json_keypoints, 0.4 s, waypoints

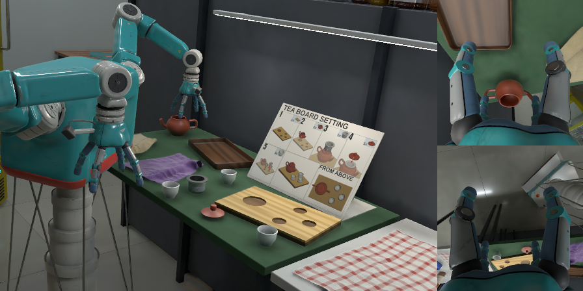R 291 -381 207, 0 0 -100, 0 100 0, 126, tips 0 -73 123, 72 0 123, 0 72 123, -72 0 123. L 203 558 129, 0 -1 -100, -17 -99 1, 126, tips 0 73 123, 73 0 123, 0 -73 123, -73 0 123. Base. Camera 730 -1357 628, -19 93 -30, 97 23 9
{"right": {"points": [291.1, -381.1, 326.6, 291.0, -454.1, 206.5, 290.8, -308.0, 206.6], "thumb": [0.0, -72.6, 123.2], "index": [72.4, 0.0, 123.3], "middle": [0.0, 72.4, 123.3], "ring": [-72.4, 0.0, 123.3]}, "left": {"points": [203.2, 559.4, 248.6, 191.4, 485.7, 129.6, 215.5, 629.7, 127.6], "thumb": [0.0, 72.7, 123.1], "index": [72.8, 0.0, 123.1], "middle": [0.0, -72.8, 123.1], "ring": [-72.8, 0.0, 123.1]}, "base": [0.0, 0.0, 0.000]}

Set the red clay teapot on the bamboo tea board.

{"right": {"points": [291.1, -380.9, 326.6, 291.1, -453.9, 206.6, 290.9, -307.8, 206.6]}, "left": {"points": [142.9, 657.5, 253.1, 128.2, 585.1, 133.6, 158.5, 728.1, 132.7]}, "base": [-0.1, 0.0, 0.000]}
